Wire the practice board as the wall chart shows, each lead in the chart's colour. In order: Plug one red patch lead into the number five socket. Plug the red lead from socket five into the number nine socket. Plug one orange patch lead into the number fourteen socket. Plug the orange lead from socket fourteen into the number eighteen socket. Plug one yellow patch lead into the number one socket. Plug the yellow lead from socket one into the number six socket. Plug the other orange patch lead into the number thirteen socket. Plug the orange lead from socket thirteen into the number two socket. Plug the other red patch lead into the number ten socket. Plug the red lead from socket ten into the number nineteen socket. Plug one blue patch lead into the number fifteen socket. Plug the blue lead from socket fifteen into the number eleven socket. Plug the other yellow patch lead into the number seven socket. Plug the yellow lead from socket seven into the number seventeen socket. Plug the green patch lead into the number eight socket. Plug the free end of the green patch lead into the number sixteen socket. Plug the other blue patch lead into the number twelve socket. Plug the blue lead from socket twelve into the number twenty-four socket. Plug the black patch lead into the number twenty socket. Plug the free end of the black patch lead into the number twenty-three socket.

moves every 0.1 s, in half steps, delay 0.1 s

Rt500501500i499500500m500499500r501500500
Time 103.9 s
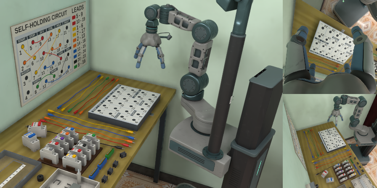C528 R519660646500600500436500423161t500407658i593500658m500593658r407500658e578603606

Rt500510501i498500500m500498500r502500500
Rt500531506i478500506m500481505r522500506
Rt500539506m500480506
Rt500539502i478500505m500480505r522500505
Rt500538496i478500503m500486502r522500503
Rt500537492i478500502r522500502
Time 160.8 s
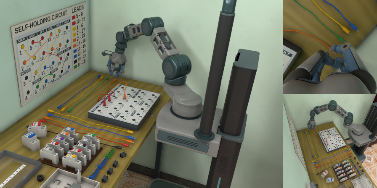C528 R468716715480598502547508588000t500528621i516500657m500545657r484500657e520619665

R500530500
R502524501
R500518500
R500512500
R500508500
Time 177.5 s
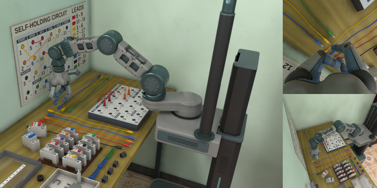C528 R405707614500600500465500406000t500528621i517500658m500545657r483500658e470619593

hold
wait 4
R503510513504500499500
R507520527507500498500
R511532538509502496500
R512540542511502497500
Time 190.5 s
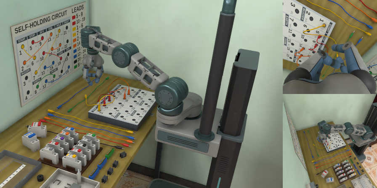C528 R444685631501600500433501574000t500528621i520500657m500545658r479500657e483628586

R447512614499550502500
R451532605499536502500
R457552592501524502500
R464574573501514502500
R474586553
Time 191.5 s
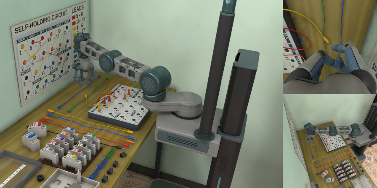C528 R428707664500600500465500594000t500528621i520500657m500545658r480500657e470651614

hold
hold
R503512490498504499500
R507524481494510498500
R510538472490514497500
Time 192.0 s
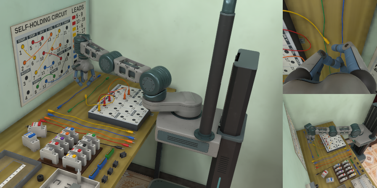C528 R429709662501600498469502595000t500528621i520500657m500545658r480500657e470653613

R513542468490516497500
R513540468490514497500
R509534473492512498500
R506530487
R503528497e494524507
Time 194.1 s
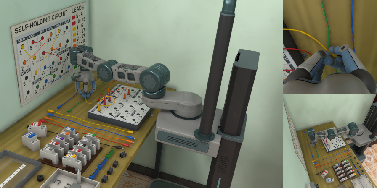C528 R431723655502600491479509597000t500528621i510500656m500542659r489500657e467664616

Rm500489496
R500504500
hold
R500500500
R502488499
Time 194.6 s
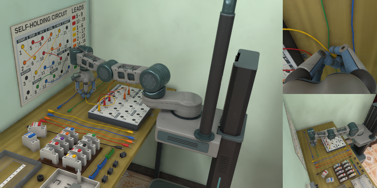C528 R431723655502600491479509597000t500528621i510500656m500542658r489500657e467664616

R503470497e504466486
R508440492502500501500m500502501
R514416487504500501500
R522402481506500502500m500508502e524412450
R529398477508500500500e535406437
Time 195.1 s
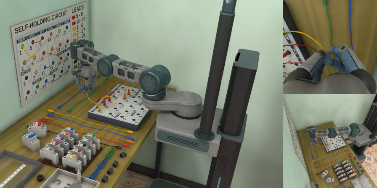C528 R433709653501600493479507598000t500528621i509500656m500539657r489500657e470649609

R530398471510500501500m500501500e539408438
R527408476508500500500e539414448
R521432485504500499500
R514454487504500499500
R505480495
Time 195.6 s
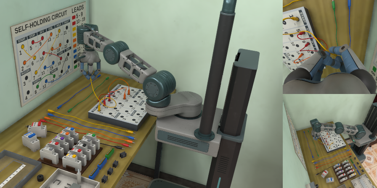C528 R440687647500600499479501598000t500528621i509500656m500541658r489500657e478630597

R502494499
hold
hold
hold
R503498503500504500500
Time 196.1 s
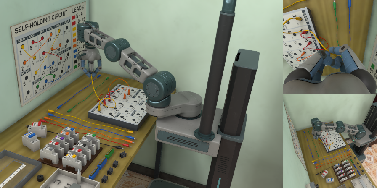C528 R440685647500600500479500598000t500528621i509500656m500541658r489500657e478629597

R509494506500508500500
R516490510500512500500
R522486512500516500500e518488501
R526486513500518500500e528484495
R528484510500520500500e531486492
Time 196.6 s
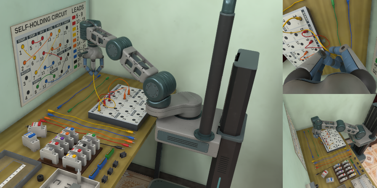C528 R445683649500600500491500600000t500528621i509500656m500541658r489500657e482626597

R527484509500522500500e529486493
R527488509500522500500e536490491
R525490507500520500500e538488489
R524488502499518502500e538494489
R520490501499516502500e536496491
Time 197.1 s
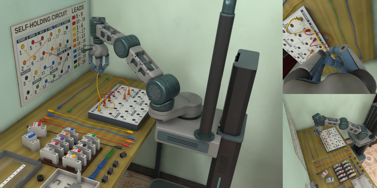C528 R452679651500600500510500600000t500528621i509500656m500541658r489500657e491623595

R518494501500514500500e533496492
R516496500500512500500
R512496501502512501500e530486498
R508498500500510500500
R511496497499508502500e524450502
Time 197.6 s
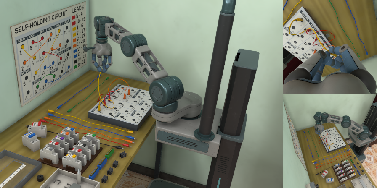C528 R456678651500600500521500598000t500528621i509500656m500541658r489500657e498620594

R509500496499508502500e519428497
R512498495499512502500
R517498492499514502500
R520500489500518500500e514428495
R524502486500522500500e516412496
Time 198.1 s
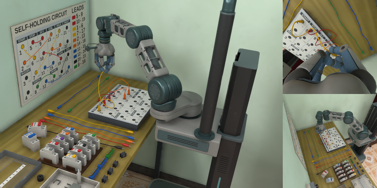C528 R459678649500600500532500595000t500528621i509500656m500541658r489500657e502606592

R532506482500526500500e525430490
R535508468498528499500e527454484
R532512459498530499500e528464481
R531520454498530499500e529470475
R532522449500532500500e531478469
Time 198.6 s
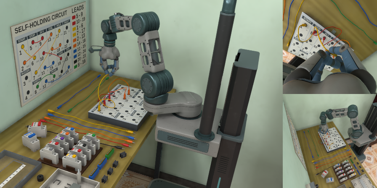C528 R467681641500600500555500583000t500528621i509500656m500541658r489500657e510592588

R530522442500532500500e532482467
R526524441498530499500e529486468
R524526442498528499500e527490470
R522524442500526500500e525492469
R519520445500524500500e524494471
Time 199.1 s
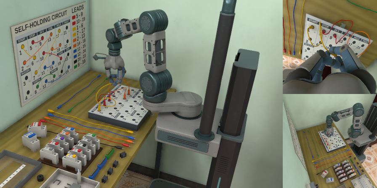C528 R474688626500600500576500565000t500528621i509500656m500541658r489500657e517589579

R517518453498522499500e521498477
R514516462498518499500e517500482
R510512470500512500500e512500487
R506506479500508500500e508498492
R503504488
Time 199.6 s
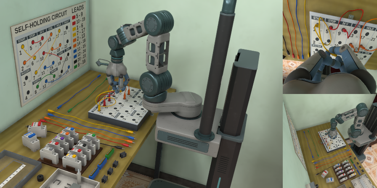C528 R477691616500600500585500553000t500528621i509500656m500541658r489500657e522588574

hold
hold
hold
R496500499490500514500
R491500496480500528500
R489500493470500542500e504500516
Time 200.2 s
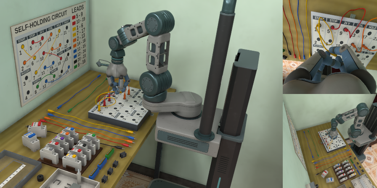C528 R476692615493600496585508553000t500528621i509500656m500541658r489500657e523588574

R484502490465500553500e490502537
R482506489464500557500e486504567
R482512491467502553500e492510593
R487534494478502538500e496518592
R491554496489500520500e496526578
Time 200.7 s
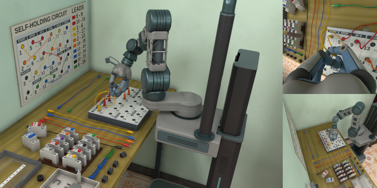C528 R471694612452583470571556543000t500528621i509500656m500541658r489500657e521590591

R493560494
R497552497
R500538500
R502526501
R502516501
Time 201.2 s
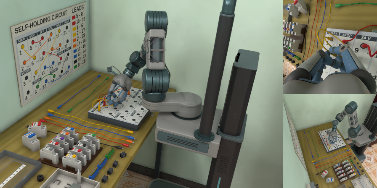C528 R470706611448579467567561541000t500528621i509500656m500541658r489500657e520595603

R502508501
R505504503
R509502506
R511502507
R511502505
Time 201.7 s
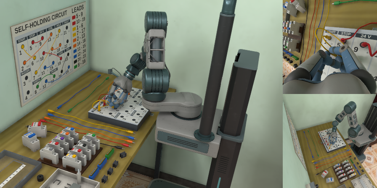C528 R471708612448579467567561542000t500528621i509500656m500541658r489500657e520596605

R509504504m500499499
R507502506
R507498506497500503500e513516491
R509496506496500509500e518520501
R513496506493500513500m500501501e520516526
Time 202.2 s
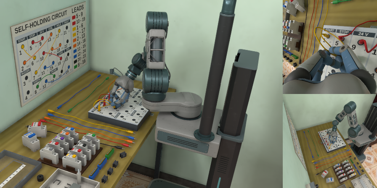C528 R473708613447578466566563541000t500528621i509500656m500540657r489500657e523598605

R515498512490500514500
R515498512493500513500
R516498508
R513500507501500496500
R510500509505500489500
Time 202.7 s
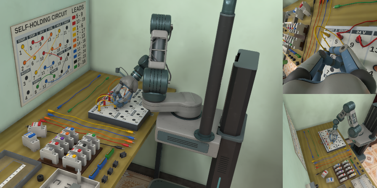C528 R477707615440571462560571537000t500528621i509500656m500542658r489500657e526600611

R505502503508500486500
R502504501509500488500
R500508500507500487500
R498510499507500487500
R497514497508500486500
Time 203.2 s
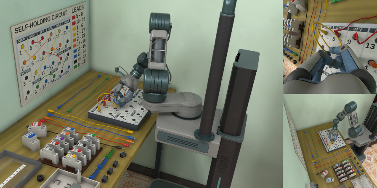C528 R478708616448579467567562541000t500528621i509500656m500542658r489500657e523597604

R499516498510500486500
R498516499510500486500
R499516502507502487500
hold
Rm500502500
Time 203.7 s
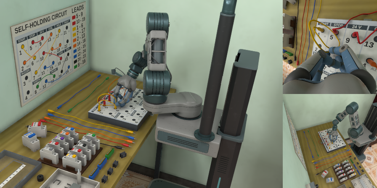C528 R478710616456586473573552545000t500528621i508500656m500540658r489500657e521596599

Rm500502500
Rm500503500
R498510499501500498500m500503500
R499502498
R499496498
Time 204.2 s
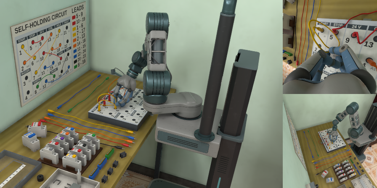C528 R478709616457586473573551545000t500528621i508500656m500542657r489500657e521595598

R499494498501500498500m500499500
hold
hold
R500498500
Ri505500499m500504500r494500499
Ri508500500r492500500
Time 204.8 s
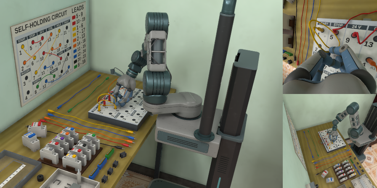C528 R478709616457586473574550545000t500528621i509500656m500542657r489500657e521595597

Ri508500500r492500500
Ri508500499r491500500
Ri507500501r495500501
Ri504500501r498500500
Ri502500502r500500501
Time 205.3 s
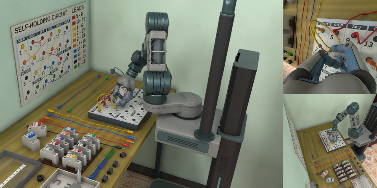C528 R478709616457586473574550545000t500528621i521500656m500545657r479500657e521595597

hold
hold
Rr501500500
Ri499500500
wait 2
R498480499504500493500
R496460499510498484500
R493434496517492474500
R489416495521484466500
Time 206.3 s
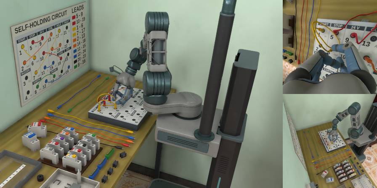C528 R478703616465591477577542549000t500528621i520500657m500545657r480500657e520591585

R479416494525470467500
R469430492524454471500
R455452490522440479500
R443474487519432484500
R436490483518430488500
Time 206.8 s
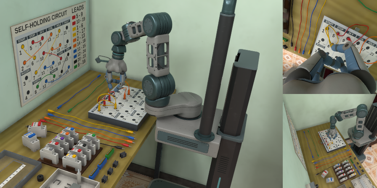C528 R471686615494599491558511581000t500528621i520500657m500545657r480500657e517590573

R430498482514428493500
R430500483509426498500
R429500485506426500500
R429500487504426501500e457514507
R429500485499426502500e454516509
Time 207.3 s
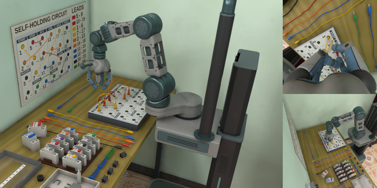C528 R452685610501600500494500600000t500528621i520500657m500545657r480500657e506593574

R430502483499426502500
R429502485499426502500
R427500485499428504500
R426500484500428506500
R418500482500434508500
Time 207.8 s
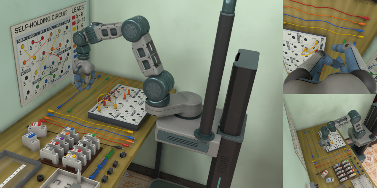C528 R433685606500600500433500574000t500528621i520500657m500545657r480500657e494598578

R408502482499442512500
R395504481498456522500
R390508477498468531500
R395524476496480530500
R404546481495488526500
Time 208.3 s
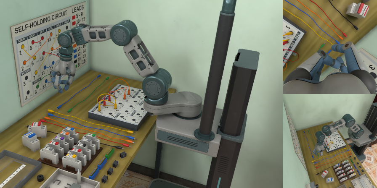C528 R406687600484599497409486539000t500528621i520500657m500545657r480500657e482606582

R421570487494494515500
R441582488492498506500
R464570495493500502500
R482548499495502503500
R494524500
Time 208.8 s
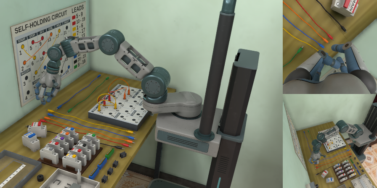C528 R390704597477597491408481535000t500528621i520500657m500545657r480500657e471618587

hold
hold
hold
hold
hold
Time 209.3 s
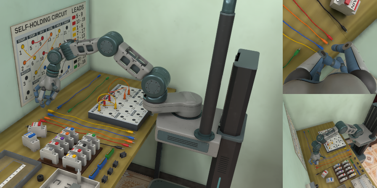C528 R389706597475596490409480536000t500528621i520500657m500545657r480500657e471619587

Ri496500500r504500500
hold
hold
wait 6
R507510498492498490500
R512522495485496479500
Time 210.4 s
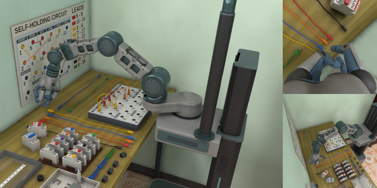C528 R390706597476597490409481536000t500528621i516500657m500545657r484500657e470620589

R515534498480496474500
R516536494478496473500
R518540496483496477500
R516544502490498485500e480600567
R512542501e489568543
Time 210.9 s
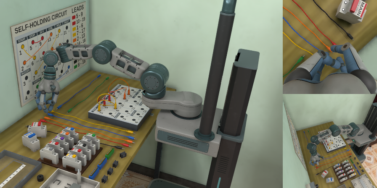C528 R394715595498597475406506534000t500528621i516500657m500545657r484500657e462641605

R506536500497500497500e499526518
R503528497e498500506
R500520500e499496502
R499516502
R498510499
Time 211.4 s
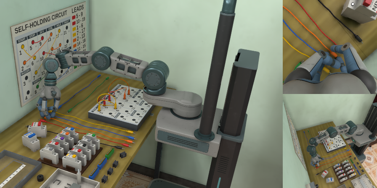C528 R395723595500596473406509533000t500528621i516500657m500546657r484500657e461645607

Rm500499501
Rm500500501
hold
Rm500502502
Rm500503502
R502504499i486500495m500498501r514500494
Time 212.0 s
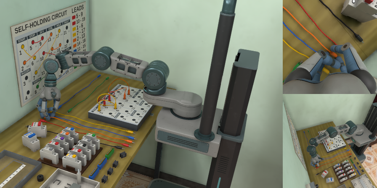C528 R394723595499596473406508534000t500528621i516500657m500544658r484500657e462644607

Rm500496500
Rm500494499
Ri485500493m500492498r515500493
Ri485500491m500491497
Ri485500492m500490497
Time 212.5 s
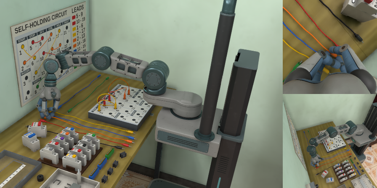C528 R394723595499596473406508534000t500528621i510500656m500543658r490500656e462644607

Rm500489496
Rm500487496
Rm500486496
hold
hold
R502486499504500499500
